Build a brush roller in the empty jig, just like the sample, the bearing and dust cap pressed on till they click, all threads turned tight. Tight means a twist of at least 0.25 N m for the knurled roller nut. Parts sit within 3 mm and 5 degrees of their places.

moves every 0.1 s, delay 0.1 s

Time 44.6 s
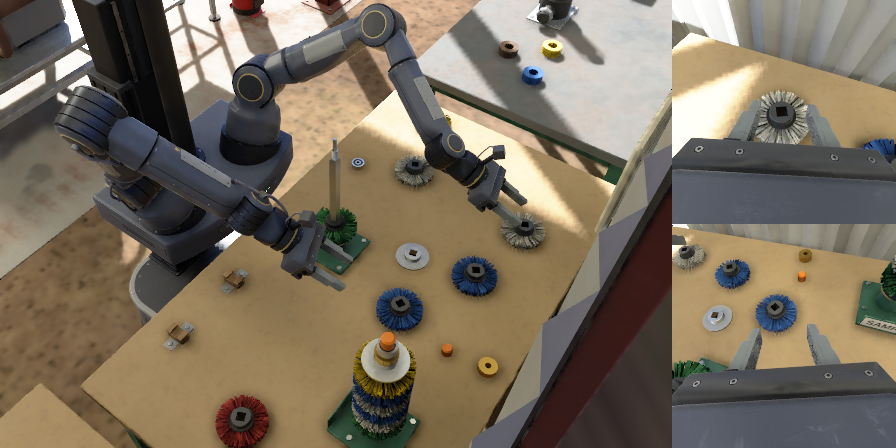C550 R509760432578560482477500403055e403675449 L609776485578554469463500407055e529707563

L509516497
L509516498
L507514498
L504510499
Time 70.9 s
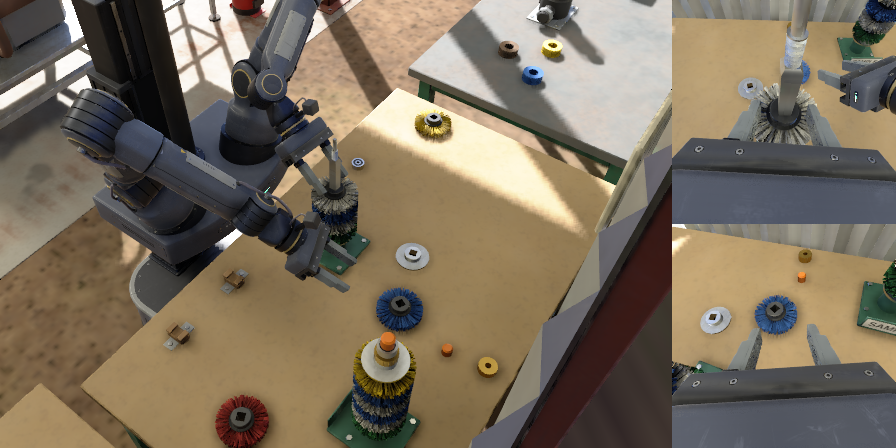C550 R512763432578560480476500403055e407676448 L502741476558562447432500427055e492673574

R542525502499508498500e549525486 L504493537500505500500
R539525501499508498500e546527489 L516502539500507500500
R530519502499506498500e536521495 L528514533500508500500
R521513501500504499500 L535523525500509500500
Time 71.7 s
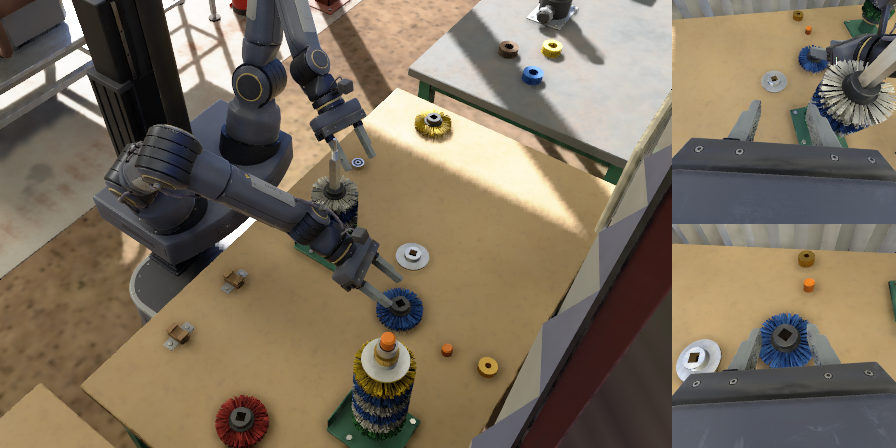C550 R534777432576557468461500408055e433689442 L519749496546562437419500441055e471670595

L523522500500506500500
L517516499500504499500
L509508499500502499500
hold
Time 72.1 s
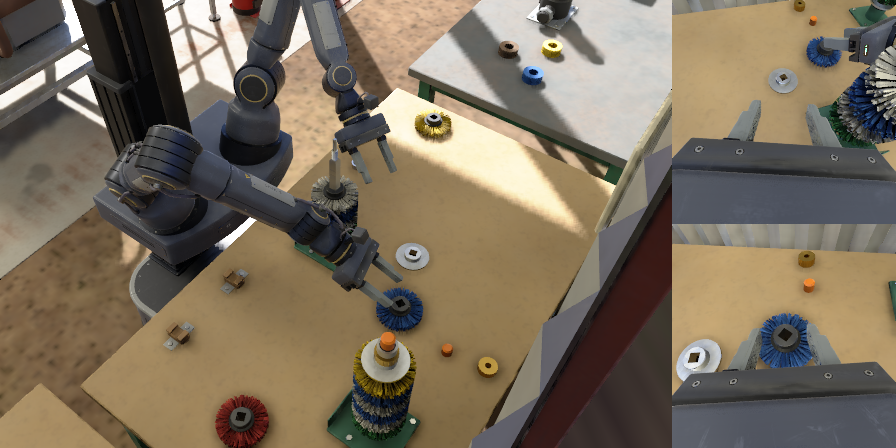C550 R534777432576557468461500408055e433689442 L530759496540563433414500448055e485672592

hold
R503504498
R507510497
R509515496 L500499500
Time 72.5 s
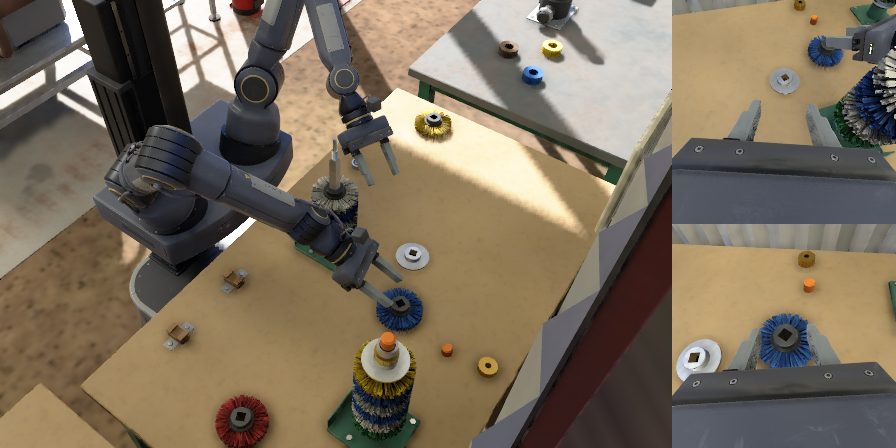C550 R534777432576557468462500408055e433690442 L530760496540563433414500449055e486673592

R509516497
R507514497 L499499500
R504511499
R501506500
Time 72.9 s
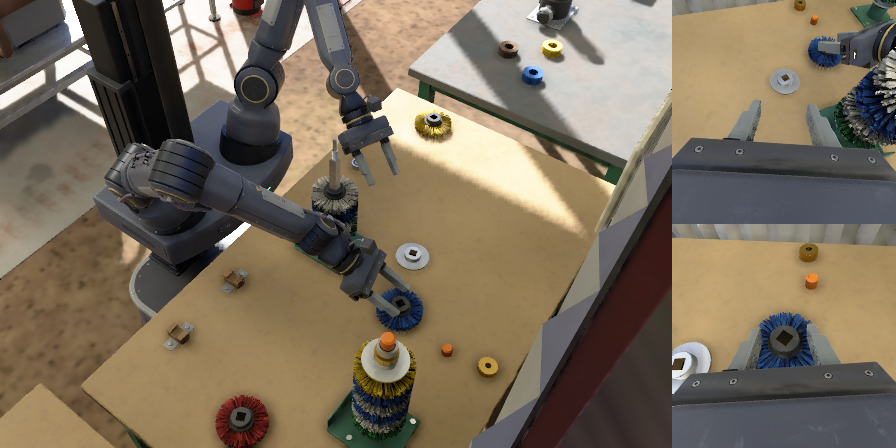C550 R538784430576557469462500408055e438695439 L531760496540563433414500449055e486673592

R500501500
hold
R499499500500500500470
hold
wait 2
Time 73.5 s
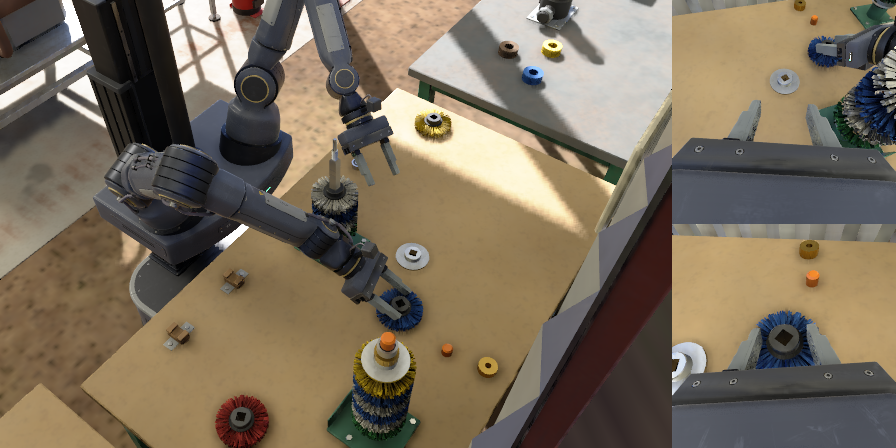C550 R539785430576557468461500408055e439697438 L531760496540563433414500449055e486673592

hold
hold
hold
hold
R499489501
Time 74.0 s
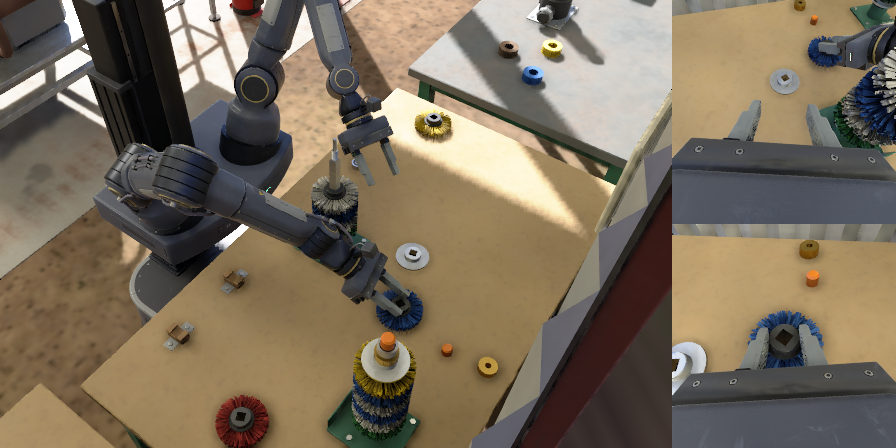C550 R539785430576557468461500408037e439697438 L531760496540563433414500449055e486673592

R498477501
R495462503500498500500
R492452505500497500500
R488446507500496500500
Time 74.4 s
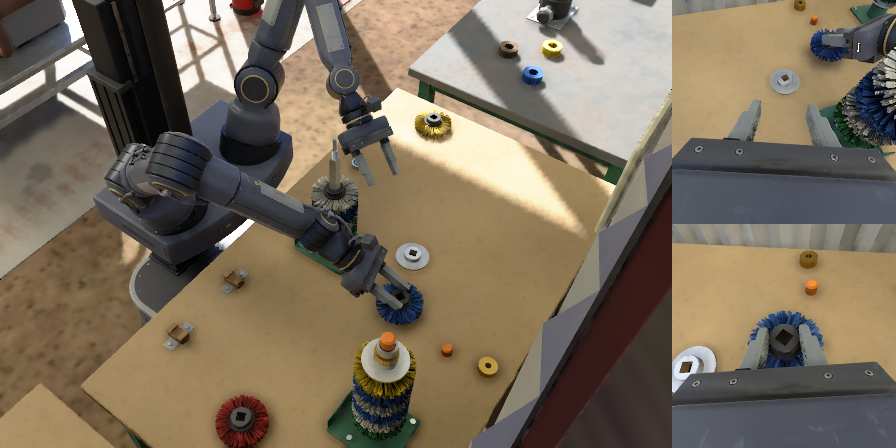C550 R538777431576557469462500407037e435691442 L531760496540563433414500449055e486673592

R486446508500495500500
R489462506500496500500
R494477504
R496487502500499500500
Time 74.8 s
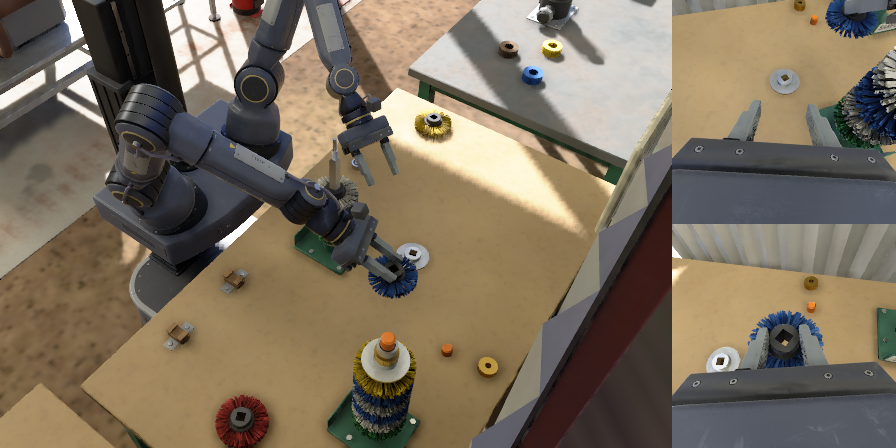C550 R533757433578557474468500405037e424677455 L530760496540562433414500449055e486673592

R496488502500499500500
R496490503500498500500
R496493504500498501500e507491534
R496490502e513490550
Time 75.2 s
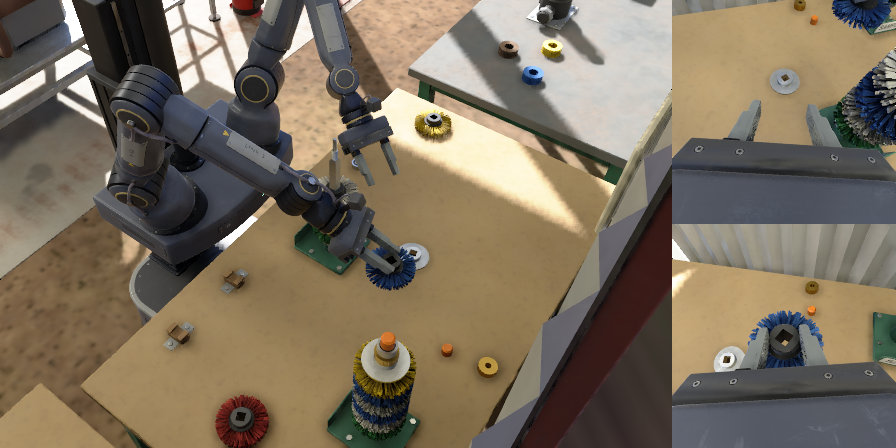C550 R532752434578557476470500405037e423674462 L531760496540563433414500449055e486673592

R497482503499499499500e509492547
R495483501
R493479502500499499500
R489465507500496500500
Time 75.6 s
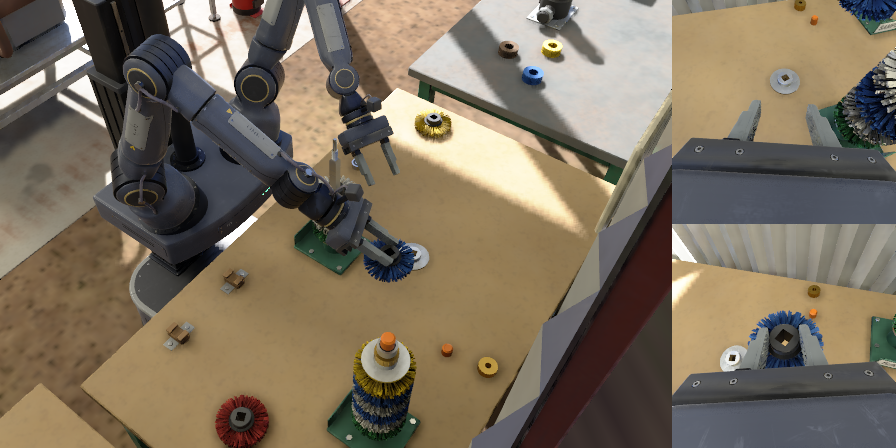C550 R531747436579557477472500404037e426671478 L531760496540563433414500449055e486673592

R484451512500494500500
R481445515500494500500
R480446515500494500500e474494526
R480445518500493500500
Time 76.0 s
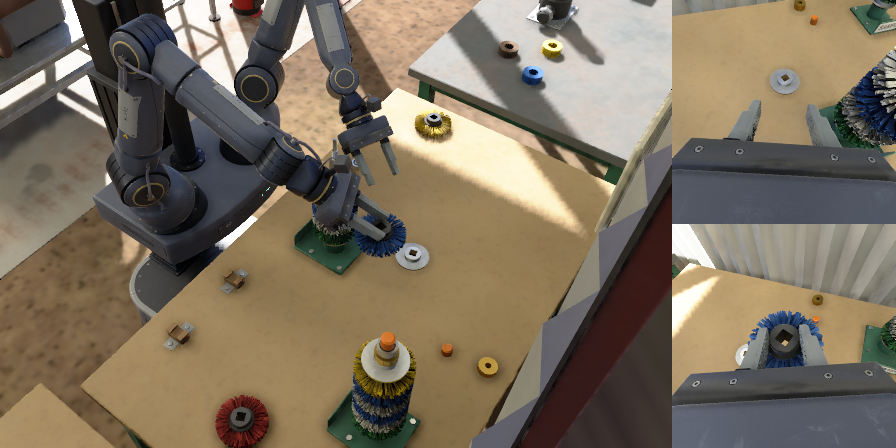C550 R525730440580557483479500402037e417667490 L531760496540563433414500449055e486673592

R480447521500493500500
R480451524500492500500
R478453529500491500500
R477459535500491500500
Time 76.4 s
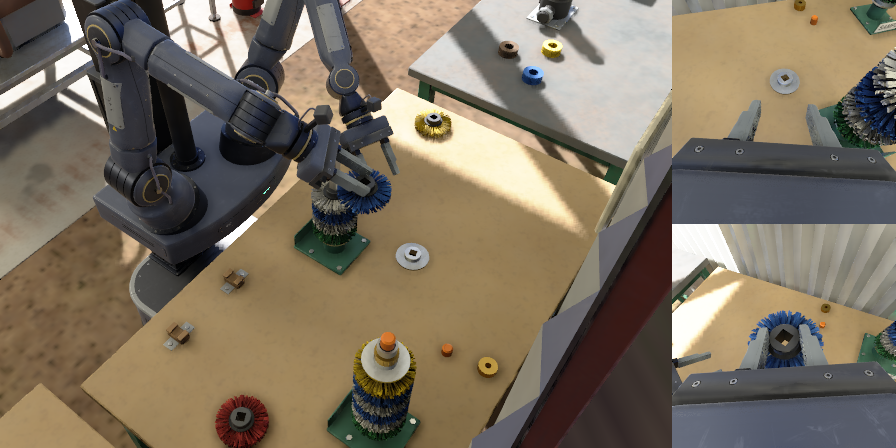C550 R517708449581557491489500401037e405665498 L531760496540563433414500449055e487673592

R477469541500491499500
R479484547500491499500e472503518
R482497543500492500500e481505525
R488504534499495500500
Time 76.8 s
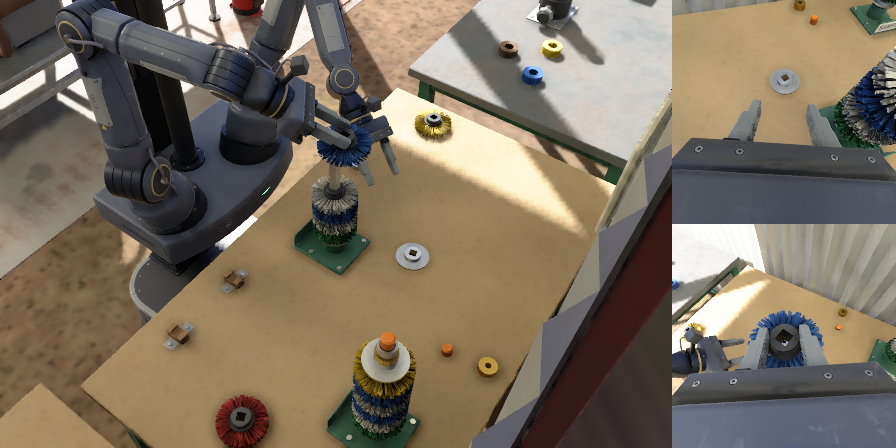C550 R508696465582557502502501400037e392666503 L531760496540563433414500449055e487673592

R492506522500497500500
R497504509
R499501502
hold
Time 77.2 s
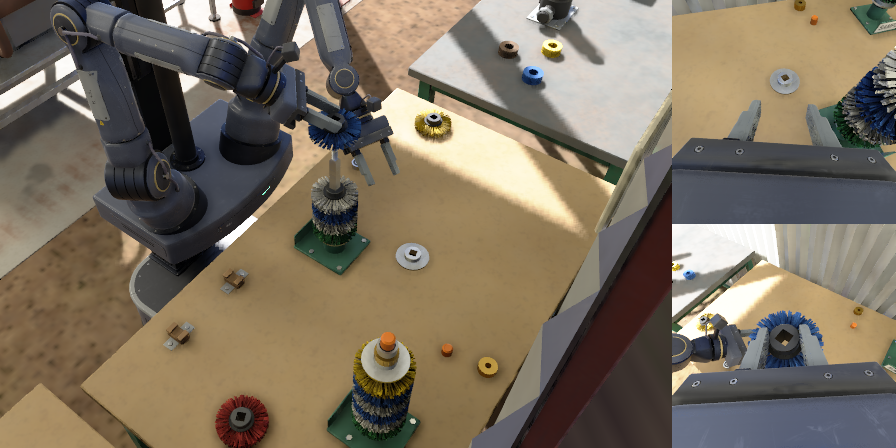C550 R504697475582557506507500400037e388667509 L531760496540563433414500449055e487673592

hold
R499508500
R499517500
R499527500
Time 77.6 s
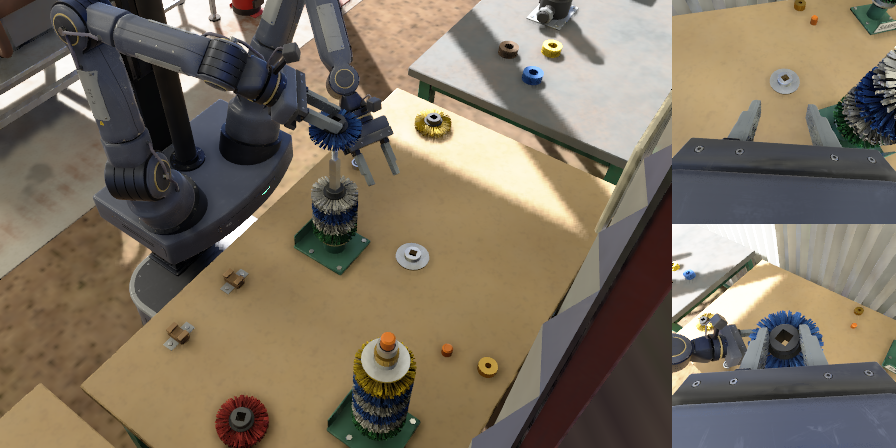C550 R505699475582557506507500400037e388667509 L531760496540563433414500449055e487673592

R498532501
R498530500
R499524500
R499521500
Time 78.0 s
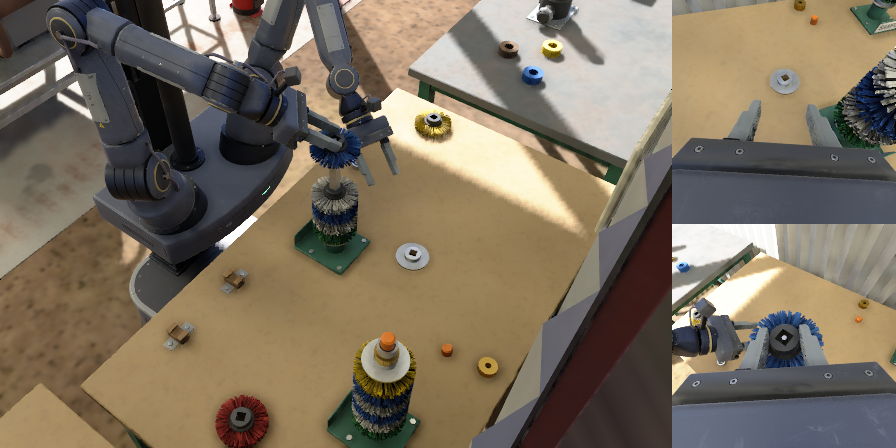C550 R505711475582557506507500400037e387667506 L531760496540563433414500449055e487673592

R499522500
R498528500
R499535500
R499533500
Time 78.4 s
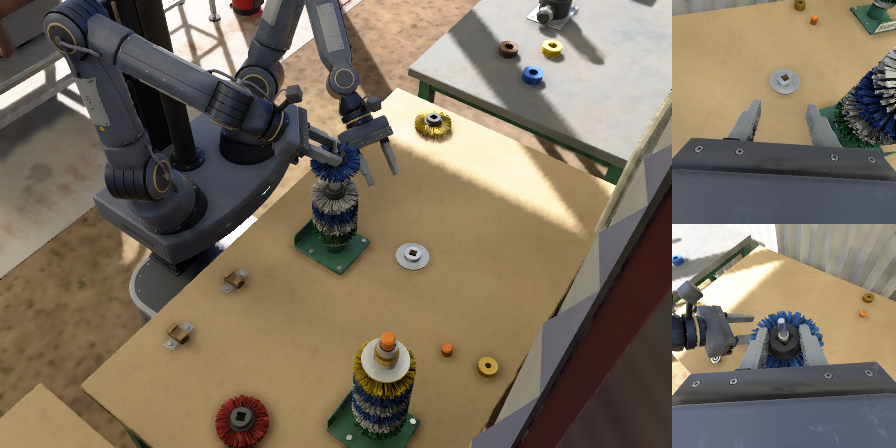C550 R505721475582557506507500400037e387666500 L531760496540563433414500449055e487673592

R499526500
R499520501
R499513500500500500518
R499506500
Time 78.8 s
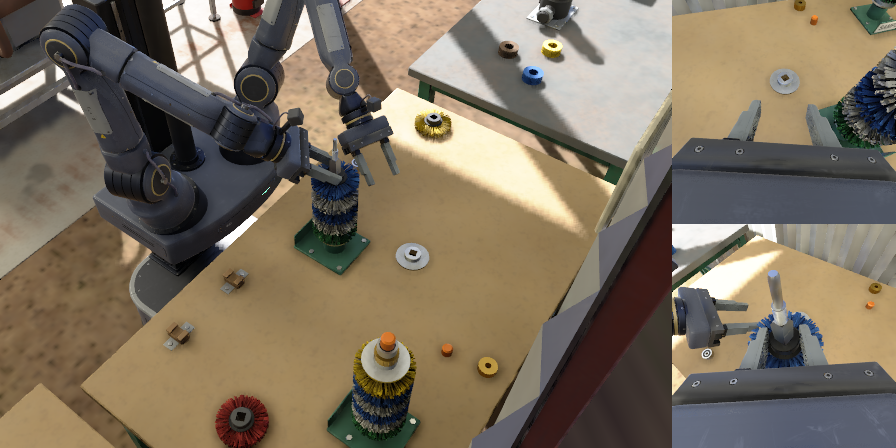C550 R505733475582557506507500400037e389665490 L531760496540563433414500449055e487673592

hold
R499500501
hold
hold
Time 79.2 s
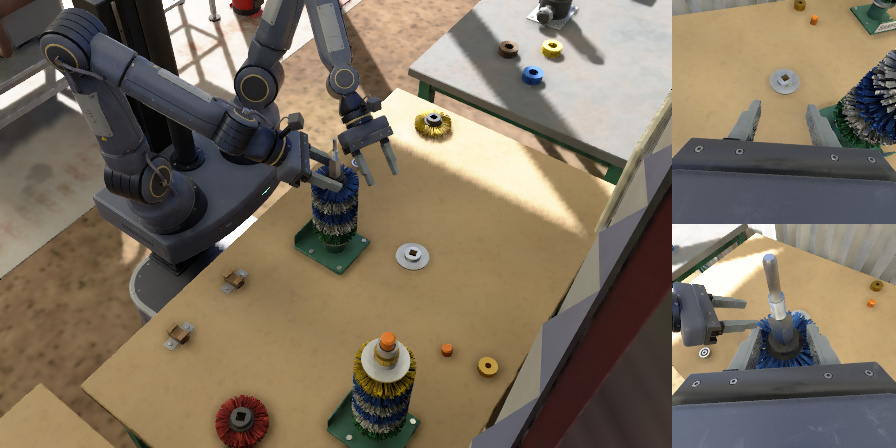C550 R505735475582557506507500400055e389665488 L531760496540563433414500449055e487673592

R491494500 L503501508500496500500
R483489497 L508503518500491500500
R475487492500501500500 L513505528500485499500
R471488484500502501500e478505528 L518506536500480499500
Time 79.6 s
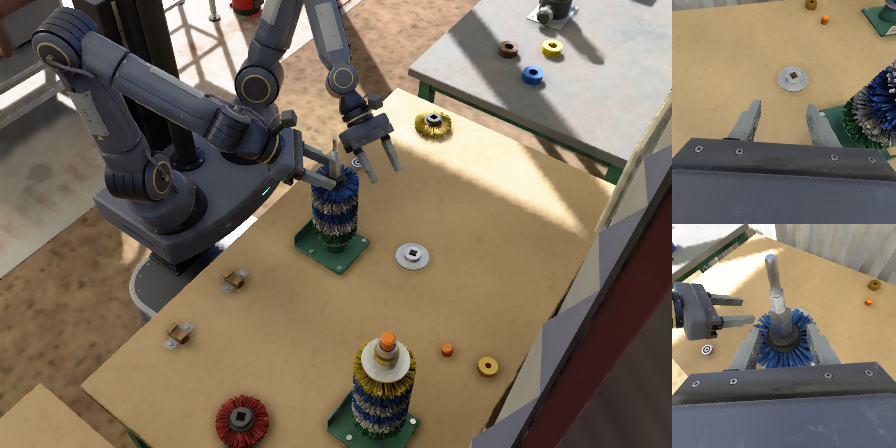C550 R500732474582557506507500400055e385665490 L533761501545563436419500442055e486673592

R473492475500504501500e489505533 L521508544500475500500
R480498467500506501500e503502527 L523509550500473500500
R494505459500508501500e520497511 L524510552500472499500
R508509454500509501500e532494494 L524510552500472499500
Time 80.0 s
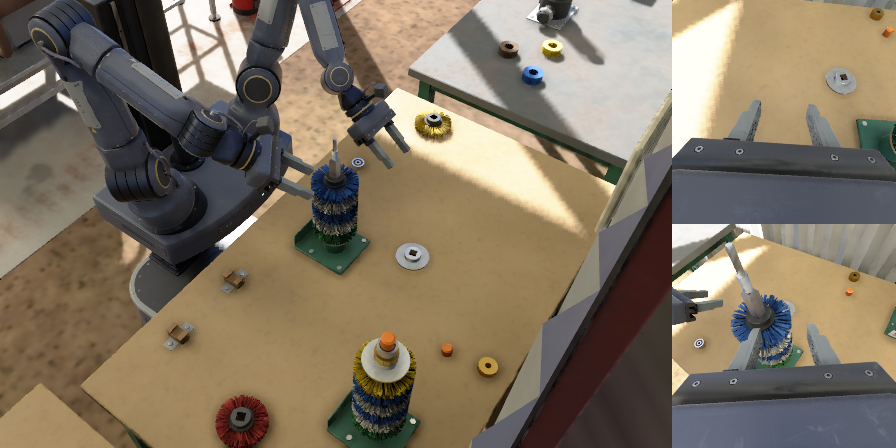C550 R491730463581558501500501400055e381667500 L542765519565562456443500418055e481672594

R518511453500510501500 L523510550500472500500
R523511457500510501500 L521510548500474500500
R526510460499509501500 L520509548500474500500e515506504
R527509462499508501500 L521509551500473499500e518508504
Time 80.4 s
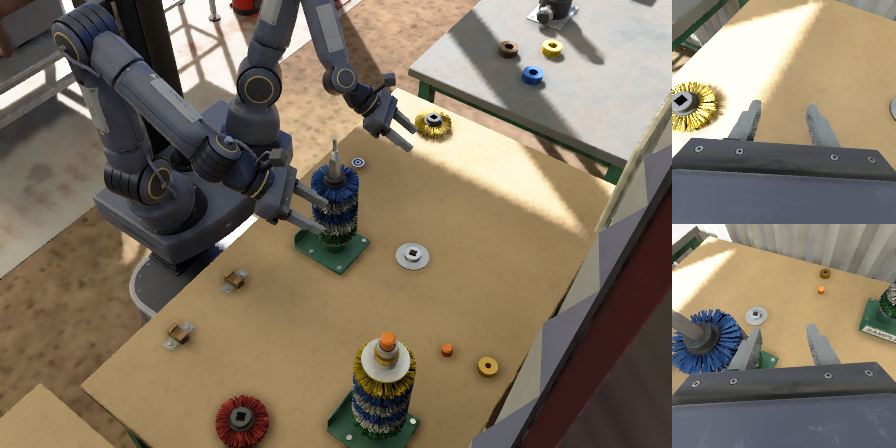C550 R499735444580559490487501401055e394665493 L552769539577562483479500402055e483673594

R524507469500507501500 L521510552501472499500e519509503
R518505478500505501500 L520510552501472500500e519510502
R511503488500503500500 L518509551500472500500
R504500495 L516507546500475499500
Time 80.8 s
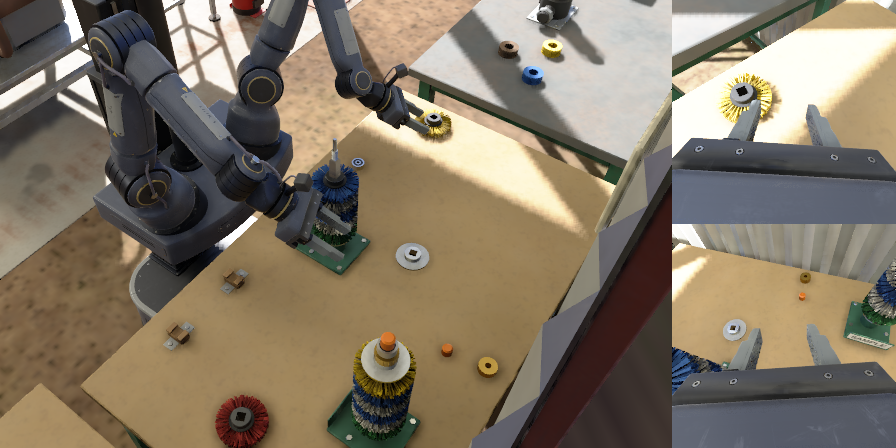C550 R508738432577561483478500402055e410666489 L561773561577562514518500402055e490676596

L513506539500479499500
L509504528500485500500
L505502516500491500500
hold
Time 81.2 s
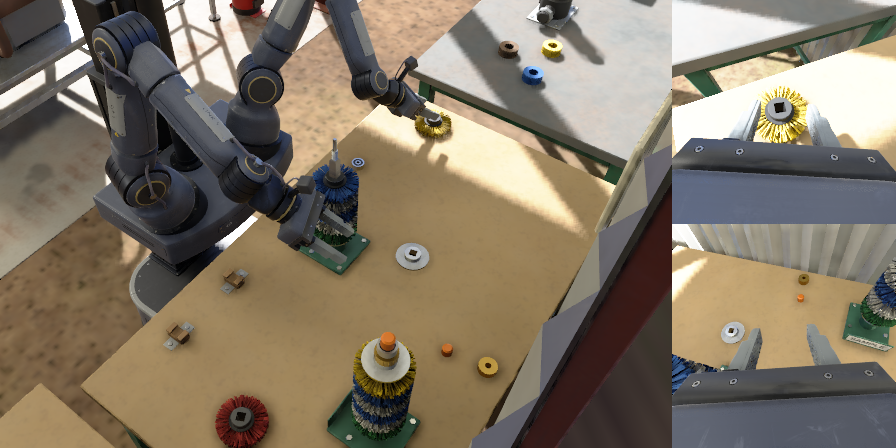C550 R509738432578561482478500403055e411666488 L566776575571562534544500410055e496679597

L500500501
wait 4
R498499500 L499499499
hold
hold
hold
L502504502
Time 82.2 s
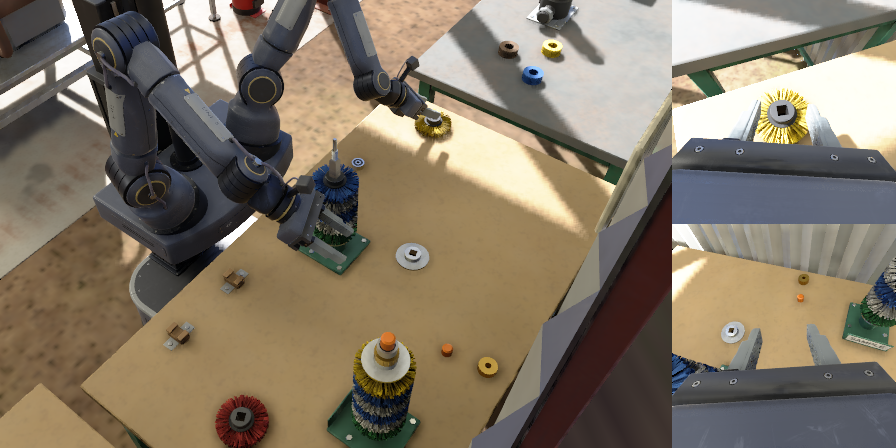C550 R509738432578561482478500403055e411666488 L566776576570561536545500411055e497680597

L505510503
L508515504
L508516505
L507515504
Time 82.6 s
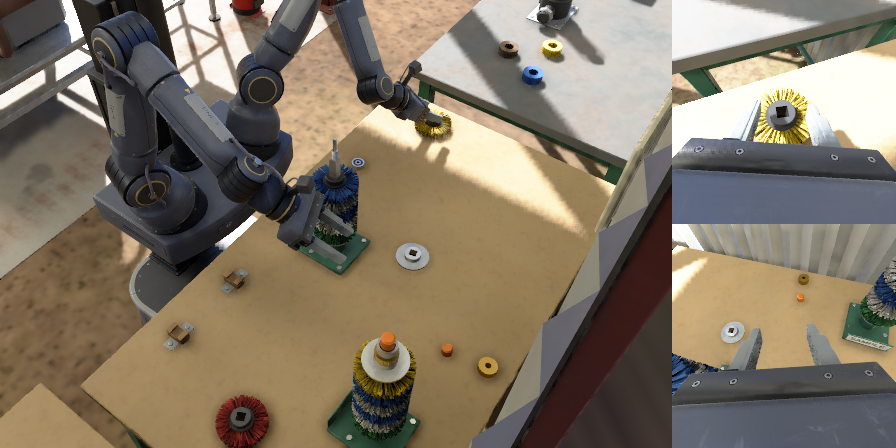C550 R509738432578561482478500403055e411666488 L569781577570561536545500411055e501683597

L503511502
L501506501
hold
hold
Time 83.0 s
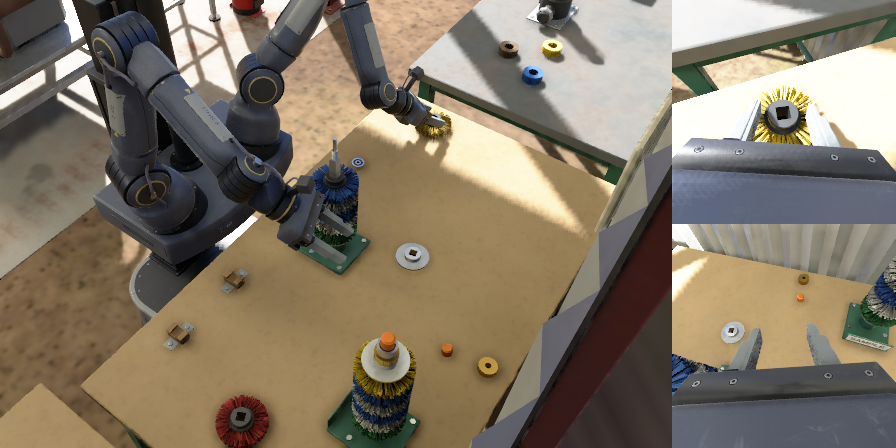C550 R509738432578561482478500403055e411666488 L571785578570561536545500411055e506686598

L499499500500499500470
hold
hold
hold
hold
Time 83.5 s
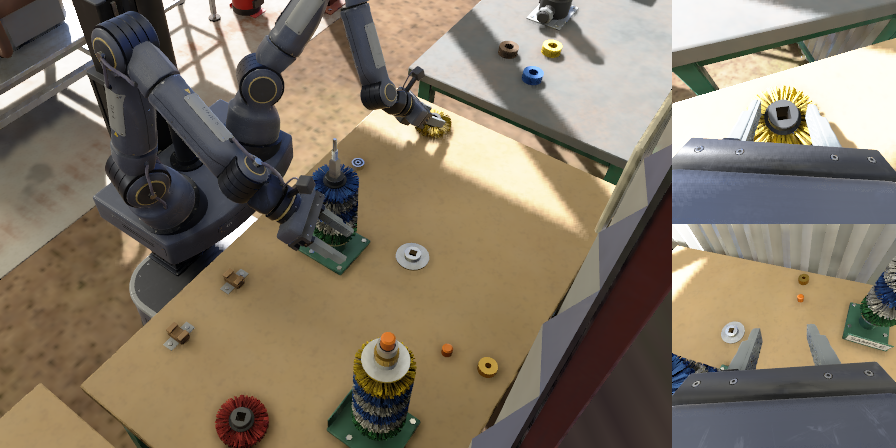C550 R509738432578561482478500403055e411666488 L571785578570561536546500411054e506687597

hold
hold
hold
L499488499500501499500
L497477497
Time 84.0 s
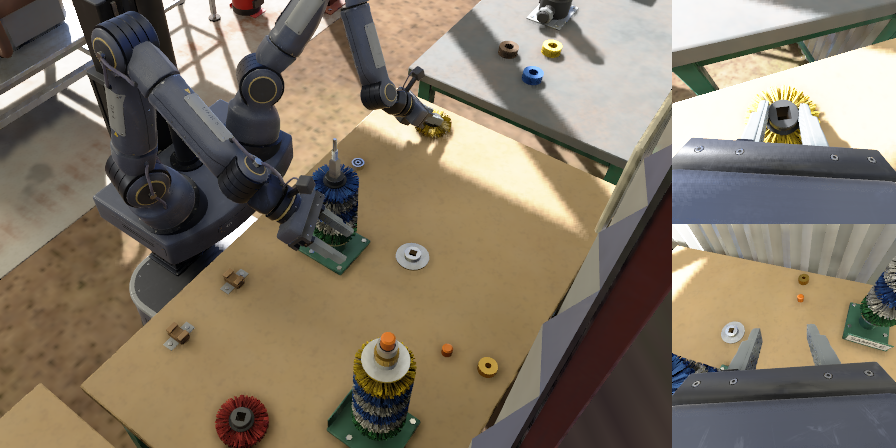C550 R509738432578561482478500403055e411666488 L571785578570561536546500411036e506687597

L492465489500504500500
L487458479500508500500
L482455471500512500500
L479455465500514500500
